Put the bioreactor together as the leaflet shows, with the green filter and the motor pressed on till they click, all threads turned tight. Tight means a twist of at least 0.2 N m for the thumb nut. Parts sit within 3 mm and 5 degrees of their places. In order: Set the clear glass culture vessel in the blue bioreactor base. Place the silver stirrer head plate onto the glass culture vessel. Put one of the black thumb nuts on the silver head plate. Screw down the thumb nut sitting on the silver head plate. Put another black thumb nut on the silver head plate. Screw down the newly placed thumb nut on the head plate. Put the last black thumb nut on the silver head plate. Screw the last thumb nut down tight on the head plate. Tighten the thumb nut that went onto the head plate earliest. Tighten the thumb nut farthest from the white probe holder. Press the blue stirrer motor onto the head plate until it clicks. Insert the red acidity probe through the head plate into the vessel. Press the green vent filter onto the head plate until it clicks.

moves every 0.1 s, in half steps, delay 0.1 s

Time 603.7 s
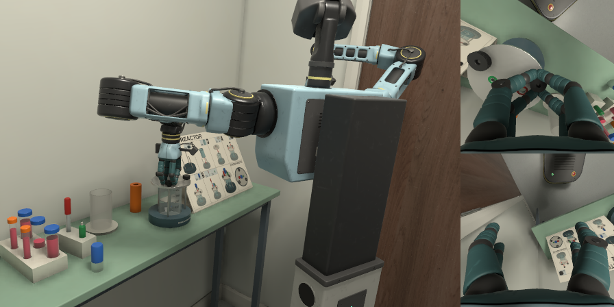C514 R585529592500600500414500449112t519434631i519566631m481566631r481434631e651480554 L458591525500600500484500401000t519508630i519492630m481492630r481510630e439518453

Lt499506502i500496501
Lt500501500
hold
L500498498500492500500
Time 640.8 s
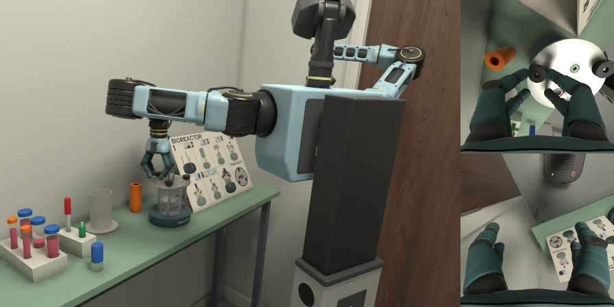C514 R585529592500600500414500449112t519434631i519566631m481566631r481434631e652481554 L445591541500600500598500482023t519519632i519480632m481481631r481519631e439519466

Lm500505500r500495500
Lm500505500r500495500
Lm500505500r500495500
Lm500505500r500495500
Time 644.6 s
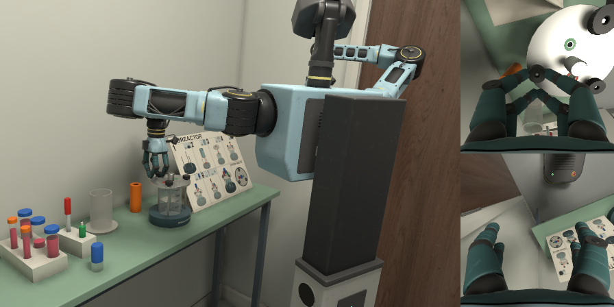C514 R585529592500600500414500449112t519434631i519566631m481566631r481434631e652480554 L442591543500600500567500426017t519516630i519483631m481496630r481505630e439519468

L500498502500518500500
L500498502500518500500
L500498502500518500500
L500498502500518500500
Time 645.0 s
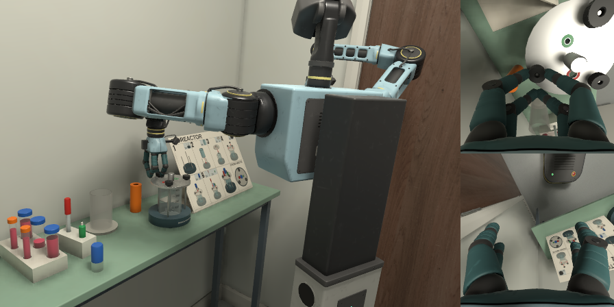C514 R585529592500600500414500449112t519434631i519566631m481566631r481434631e652480554 L442591543500600500559500419017t519516630i519483631m481496630r481505630e439520468

L500498502500518500500
L500498502500518500500
L500498502500518500500
L500498502500516500500
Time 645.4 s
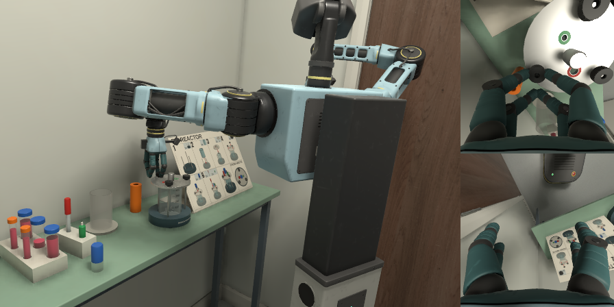C514 R585529592500600500414500449112t519434631i519566631m481566631r481434631e652480554 L442591543500600500550500413017t519516630i519483631m481496630r481505630e440520469

L500498502500516500500
L500498502500516500500
L500498500500514500500
L500498500500512500500
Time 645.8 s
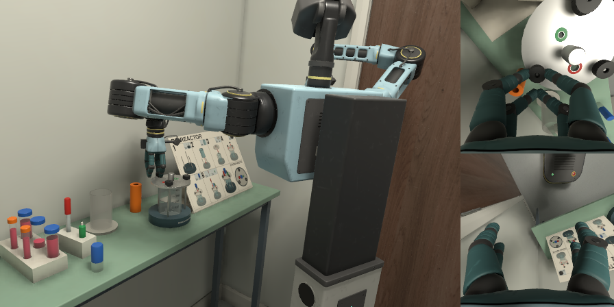C514 R585529592500600500414500449112t519434631i519566631m481566631r481434631e652480554 L441591544500600500542500409017t519516630i519483630m481496630r481505630e440520469

hold
L500498500500508500500i501549457
Li501549457
L502498500500508500500i501549457
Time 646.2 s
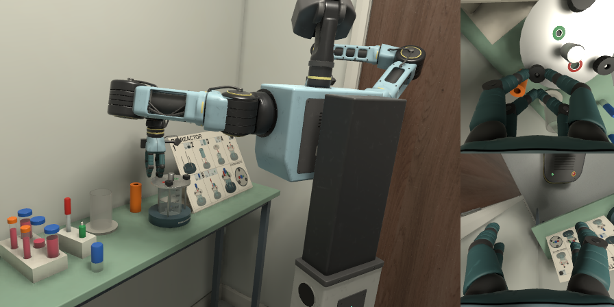C514 R585529592500600500414500449112t519434631i519566631m481566631r481434631e652480554 L441591544500600500537500407017t519516630i519483630m481496630r481505630e440520469

Li501549457
L500498500500508498500i501549457
L500498500500508498500i502549457
L502498500500508500500i502549457
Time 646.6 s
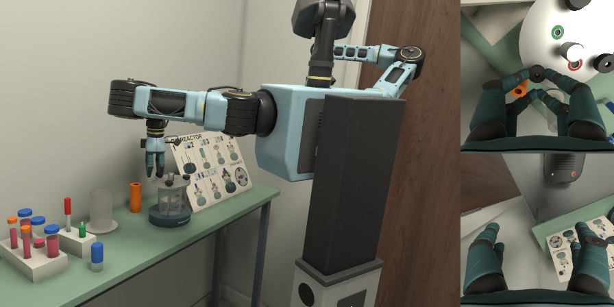C514 R585529592500600500414500449112t519434631i519566631m481566631r481434631e652480554 L441591544500600500534500406017t519516630i519483630m481496630r481505630e440520469

Li502549457
L502498500500506500500i502549457
L500498500500508500500i502549457
L502498498500498500500i502549457
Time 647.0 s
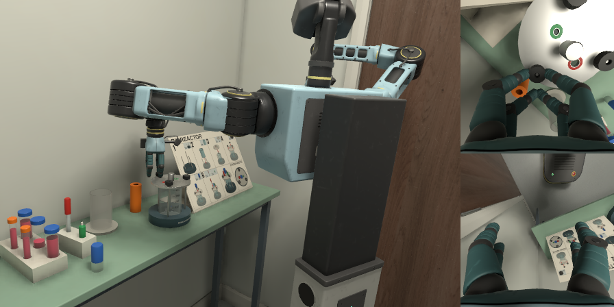C514 R585529592500600500414500449112t519434631i519566631m481566631r481434631e652480554 L441591544500600500531500405017t520516630i519483630m481496630r481505630e440520469

Li502549457
L502498498500498500500i502549457
Li502549457
Li502549457
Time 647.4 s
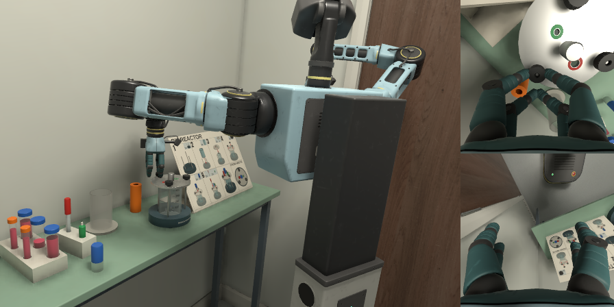C514 R585529592500600500414500449112t519434631i519566631m481566631r481434631e652480554 L441591544500600500532500405017t520516630i519483631m481496630r481505630e440520469

Lt499478490i502536479m500530477r500469477
Lt500496499i500507498m500506497r500494497
Lt500502500i500498500m500498500r500502500
Lt500503500i500496500m500497500r500504500
L500500498t500507500i500493500m500490500r500510500
Lt499508500i500492499m500485500r500515500
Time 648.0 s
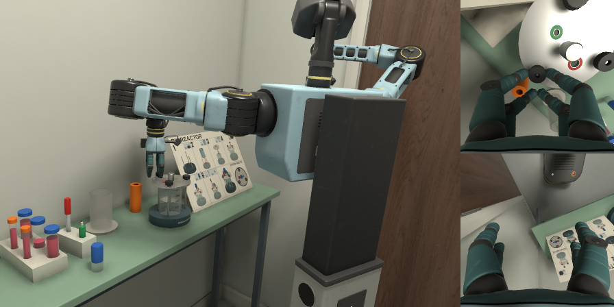C514 R585529592500600500414500449112t519434631i519566631m481566631r481434631e652480554 L441591544500600500531500405024t520520630i519479631m481492630r481508630e440520469

Lt499505501i500497500m500486501
Lt499499500i500501500
Lt499497500r500504500
hold
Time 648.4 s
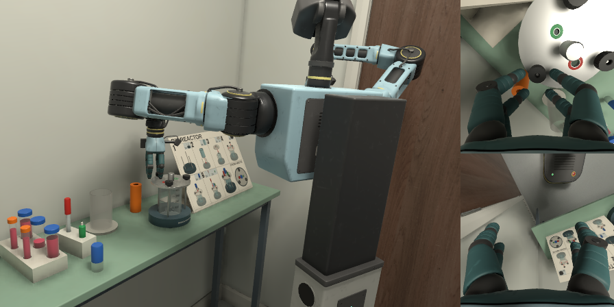C514 R585529592500600500414500449112t519434631i519566631m481566631r481434631e652480554 L441591544500600500531500405033t519525631i519475631m481478631r481522631e440520469

hold
L502484498m500499500
L502468498t500502500i500498500m500497500r500503500
L506452497500498500500
L513446496500492500500
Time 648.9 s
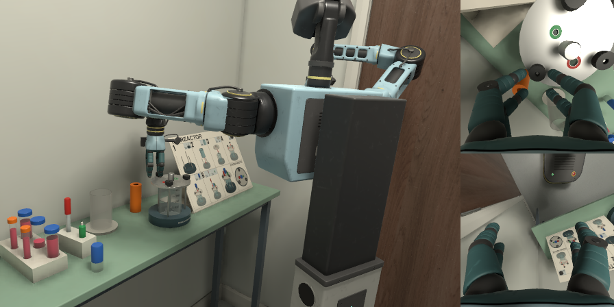C514 R585529592500600500414500449112t519434631i519566631m481566631r481434631e652480554 L441589544500600500531500405031t518524631i519476631m481476631r481524631e440519469

L523454497500476500500
L529466498500456500500
L534482499500430500500
L539490497500410500500
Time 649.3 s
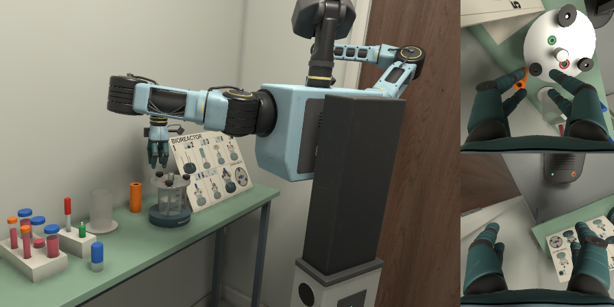C514 R585529592500600500414500449112t519434631i519566631m481566631r481434631e652480554 L444580544500600500544500410034t518525631i519474631m481475631r481526631e440517468

L541496497500396500500e501490504
L541498495500390500500
L541498495500388498500
L541498497500388498500
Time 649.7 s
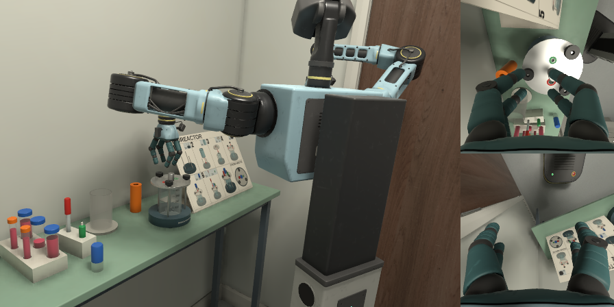C514 R585529592500600500414500449112t519434631i519566631m481566631r481434631e652480554 L451579544499600500587500451035t518525631i519474631m481474631r481526631e440516469

L539498497500388500500
L541500497500388500500
L541500497500388500500e503490510
L541500495502388500500
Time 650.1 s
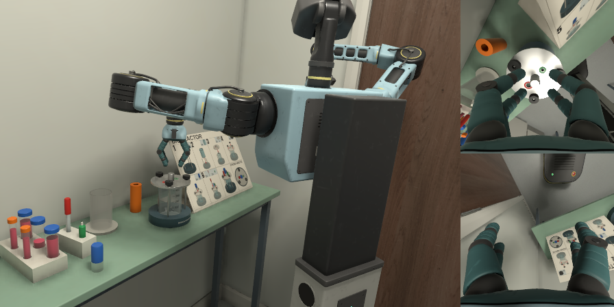C514 R585529592500600500414500449112t519434631i519566631m481566631r481434631e652480554 L459579544500600500598500520035t518525631i519474631m481474631r481526631e440516470

L539498495500388500500
L539500495500388500500
L541500497500392500500
L539504497500398500500
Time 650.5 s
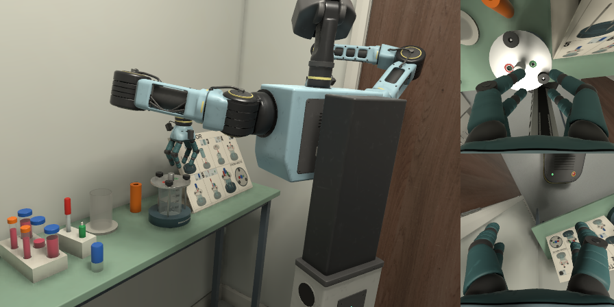C514 R585529592500600500414500449112t519434631i519566631m481566631r481434631e652480554 L466579543500600500562500579035t518525631i519474631m481474631r481526631e440514472

L537512497500418498500
L533522496500440498500
L525534497500466500500
L517544496e504508517
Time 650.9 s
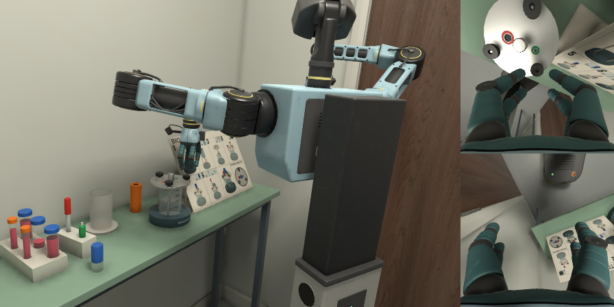C514 R585529592500600500414500449112t519434631i519566631m481566631r481434631e652480554 L473581543500600500512500599035t518525631i519474631m481474631r481526631e441515474

L508542497500496500500
L504534497
L500522498
L500514498
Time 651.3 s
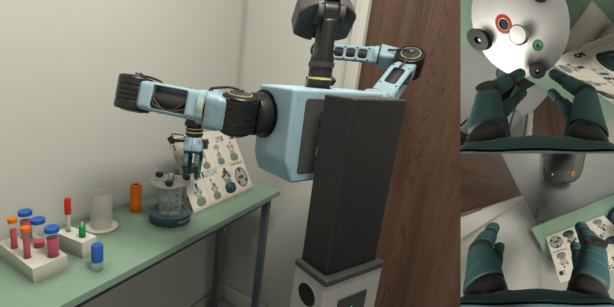C514 R585529592500600500414500449112t519434631i519566631m481566631r481434631e652481554 L475589543500600500506500600035t518525631i519474631m481474631r481526631e441517477

L500506498
hold
hold
hold
hold
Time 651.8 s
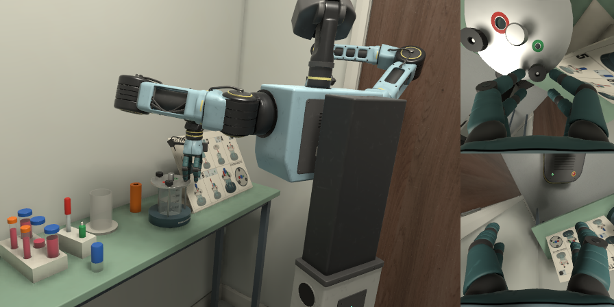C514 R585529592500600500414500449112t519434631i519566631m481566631r481434631e652481554 L475591543500600500506500600035t518525631i519474631m481474631r481526631e441517477

Lt500496500i500504500m500505500r500496500
hold
Lt500496500i500504500m500505500r500496500
Lt500496500i500504500m500505500r500496500
Lt500496500i500504500m500505500r500496500
Lt500496500i500504500m500505500r500496500
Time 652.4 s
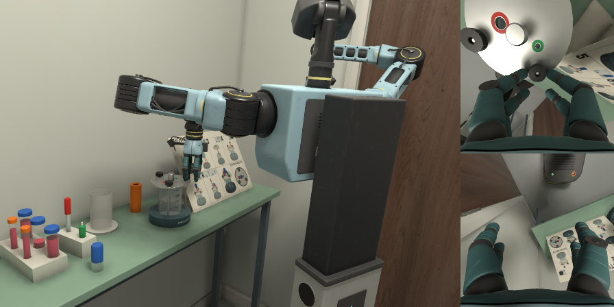C514 R585529592500600500414500449112t519434631i519566631m481566631r481434631e652481554 L475591543500600500506500600025t518520631i519479631m481480631r481521631e441517477

Lt500501500i500499500m500505500r500496500
Li500499500m500505500r500496500
Lm500505500r500496500
Lm500505500r500496500
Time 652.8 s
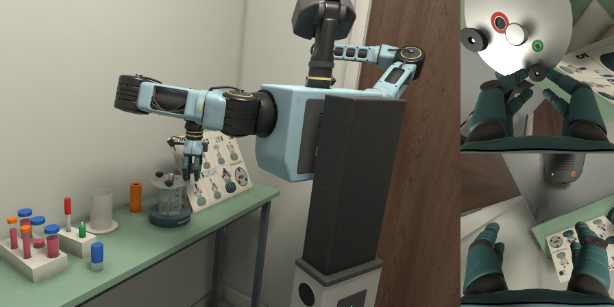C514 R585529592500600500414500449112t519434631i519566631m481566631r481434631e652481554 L475591543500600500506500600025t518520631i519479631m481486631r481517631e441517477

Lm500505500r500496500
L500500498m500505500r500496500
Lm500505500r500496500
Lm500504500r500496500
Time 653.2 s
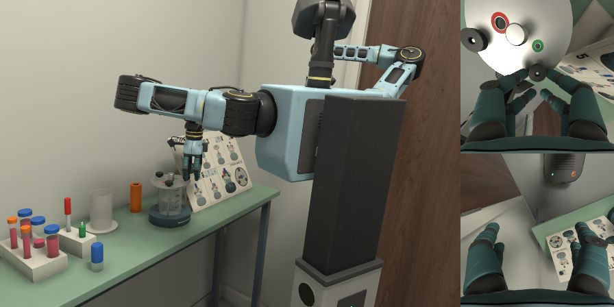C514 R585529592500600500414500449112t519434631i519566631m481566631r481434631e652481554 L475591543500600500506500600025t518521631i519479631m481492631r481512631e441517477

Lr500496500
Lr500496500
Lr500496500
Lt500494498i500510497m500510495r500491496
Lt500479491i500532484m500531479r500471481
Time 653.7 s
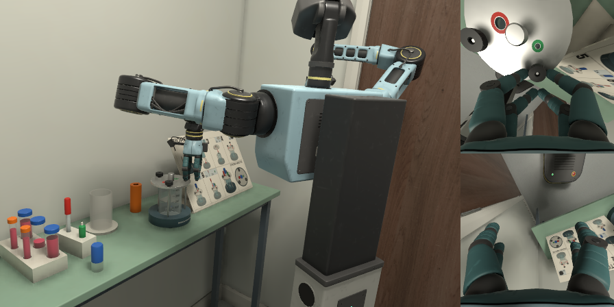C514 R585529592500600500414500449112t519434631i519566631m481566631r481434631e652481554 L475591543500600500506500600025t518520631i519479631m481494632r481508631e441518477

Lt500497499i500506498m500508496r500493497
Lt500483493i500527487m500527482r500473483
Lt500471484i500543470m500541462r500458463
Lt500466478i500548460m500545451r500454452
L499498496502510500500r500455453
L499498494502522500500t501467480
L497498492502530500500
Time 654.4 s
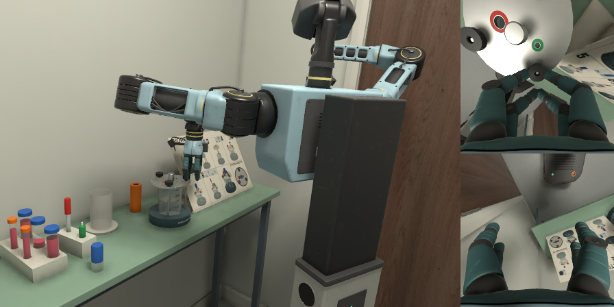C514 R585529592500600500414500449112t519434631i519566631m481566631r481434631e652481554 L475591543500600500507500600017t518516629i519483630m481497631r481505630e441518477

L497498492500534500500
L497498492500534500500
L499498492500532500500
L499498494502522500500
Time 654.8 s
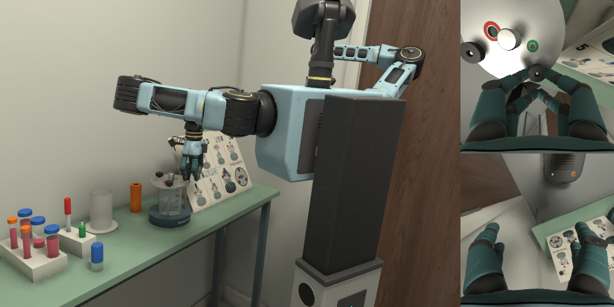C514 R585529592500600500414500449112t519434631i519566631m481566631r481434631e652481554 L475591542500600500527500596017t520517629i519483630m481497631r481505630e441518476

hold
hold
hold
L498498498500502500500
L499498496500508500500
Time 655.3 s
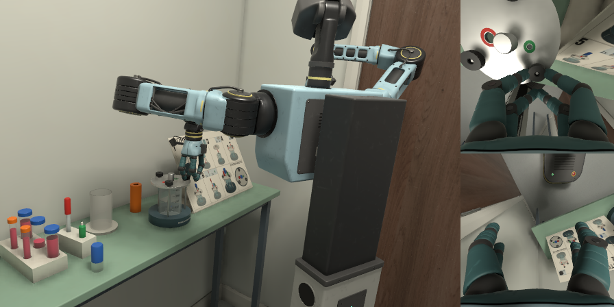C514 R585529592500600500414500449112t519434631i519566631m481566631r481434631e652481554 L475591542500600500536500593017t520517629i519483630m481497631r481505630e441518475

L499498496500512500500
L499498496502516500500
L499498496502518500500
L499498496502518500500i501548459
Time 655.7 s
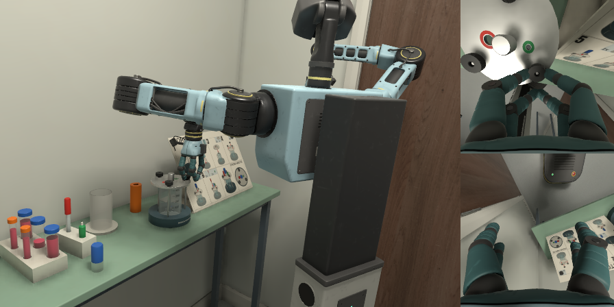C514 R585529592500600500414500449112t519434631i519566631m481566631r481434631e652481554 L474591542500600500541500591017t520516629i519483630m481497631r481505630e441518475

L499498496500518500500
L497498496500518500500
L497498496500518500500
L499498496502518500500
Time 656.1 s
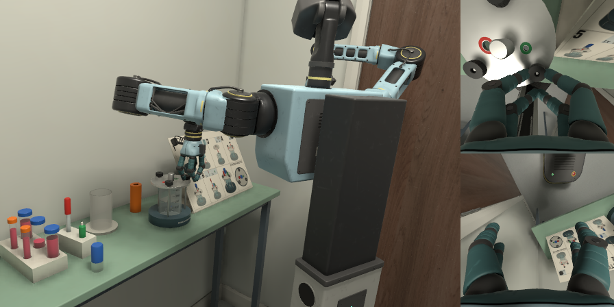C514 R585529592500600500414500449112t519434631i519566631m481566631r481434631e652481554 L474591541500600500550500586017t520517629i519483630m481497631r481505630e441518475

L499498496502518500500
L497498496502518500500
L497498496500518500500t498468481i501548459
L499498496500518500500i501548459
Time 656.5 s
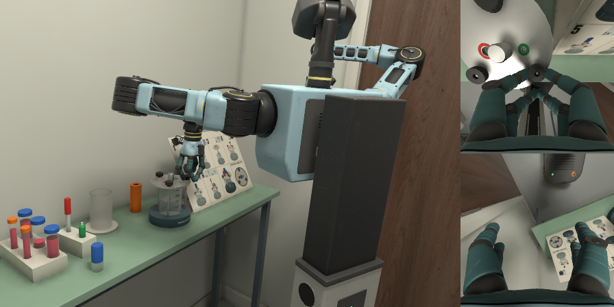C514 R585529592500600500414500449112t519434631i519566631m481566631r481434631e652481554 L474591541500600500559500581017t520517629i519483630m481497631r481505630e441518474

L499498496500518500500i502548459
L499498496502518500500i502548459
L499498496502516500500i502548459
L498498498502514500500i502548459
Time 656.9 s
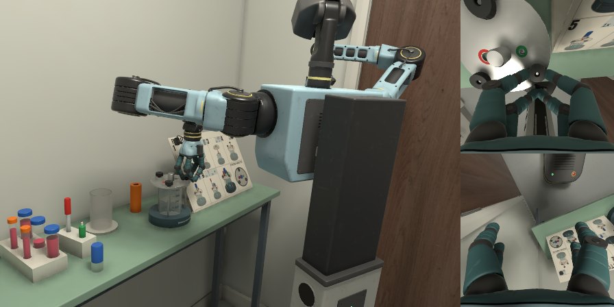C514 R585529592500600500414500449112t519434631i519566631m481566631r481434631e652481554 L473591540500600500567500574017t519517629i519483630m481497631r481505630e440518474

L498498498500510500500i502548459e500490500
L498498498500508500500i502548458e501494504
L500498498500508500500i502548458e498496498
L500498498502508500500i502548458
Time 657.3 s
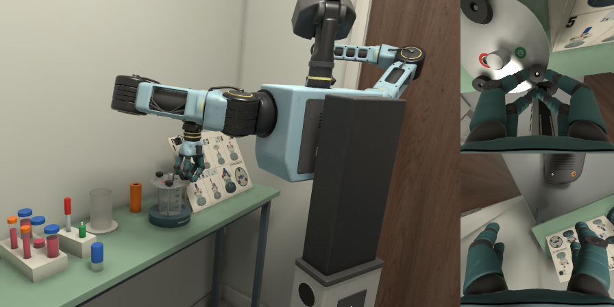C514 R585529592500600500414500449112t519434631i519566631m481566631r481434631e652480554 L473591540500600500571500570017t519517629i519483630m481497631r481505630e441518474

L500498498502508500500i502548458
L500498498502508500500i502548458
L500500498500498500500i502548458
Li502548458
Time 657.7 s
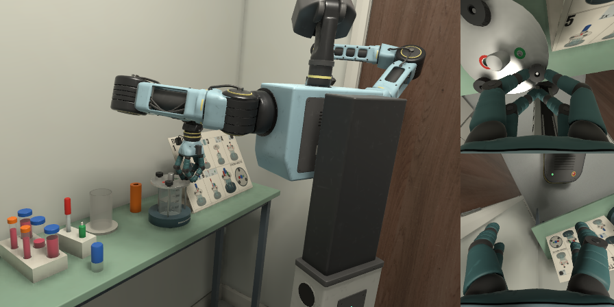C514 R585529592500600500414500449112t519434631i519566631m481566631r481434631e652480554 L473591540500600500574500567017t519517629i519483630m481497631r481505630e440518473

Li502548458
Li502548458
Li502548458
L500498498500504500500i502548458
L501498496500510500500i502548458
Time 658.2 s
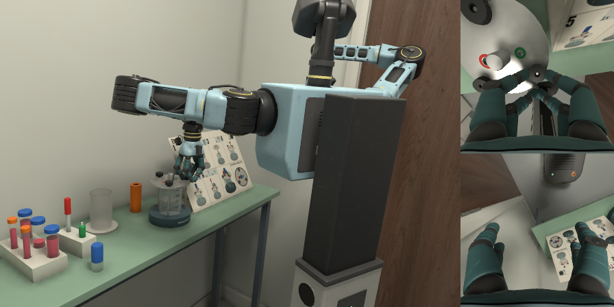C514 R585529592500600500414500449112t519434631i519566631m481566631r481434631e652480554 L473591540500600500572500569017t518517629i519483630m481497631r481505630e440518473

L499498496500516500500i502548458
L499498496500518500500i502548458
L499498496502516500500i502548458
L499500496502512500500i502548458
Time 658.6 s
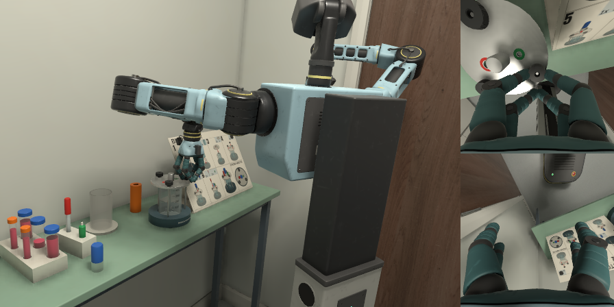C514 R585529592500600500414500449112t519434631i519566631m481566631r481434631e652480554 L473591540500600499578501563017t518517629i519483630m481497631r481505630e440518473

L498500498500510500500i502548458
L498498498500508500500i502548458
L500498498500508498500i502548458
L498498498502508498500i502548458
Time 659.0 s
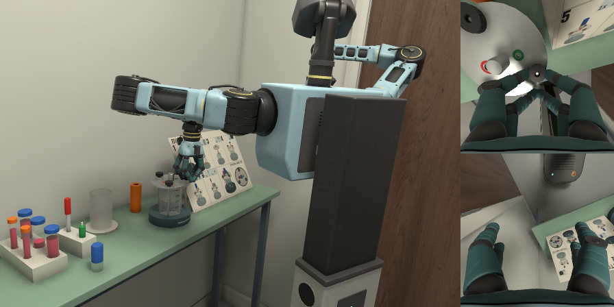C514 R585529592500600500414500449112t519434631i519566631m481566631r481434631e652480554 L473591540499600499581501559017t519517629i519483630m481497631r481505630e440518473

L498498498500508500500i502548458
L500500498500500500500i502548458
Li502548458
Li502548458
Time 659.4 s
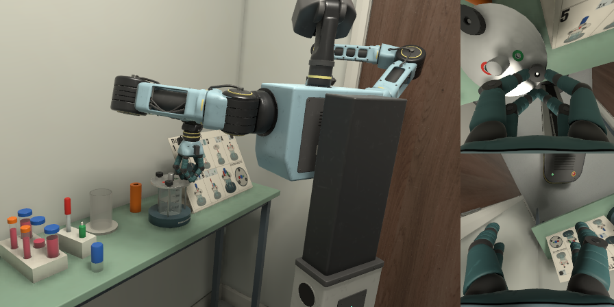C514 R585529592500600500414500449112t519434631i519566631m481566631r481434631e652480554 L473591540500600499581501558017t519517629i519483630m481497631r481505630e440518473

Li502548457
Li502548457
Lt500476488i502539474m500537469r500464470
Lt500493498i501513495m500513494r500488494
Lt500501500i500499500m500499500r500501500
Lt500503500i500497500m500497500r500503500
L500500498500500500500t500505500i500495500m500494500r500506500
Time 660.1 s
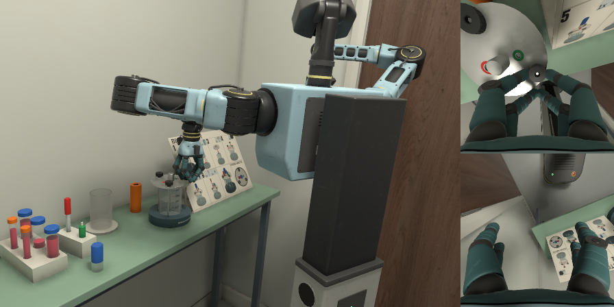C514 R585529592500600500414500449112t519434631i519566631m481566631r481434631e652480554 L473591540500600499581500559020t519518629i519482630m481495631r481507631e440518473

Lt499509501i500493501m500483500r500514500
Lt500507501r500514500
Lt500501501i500499500m500485499
Lt500497501
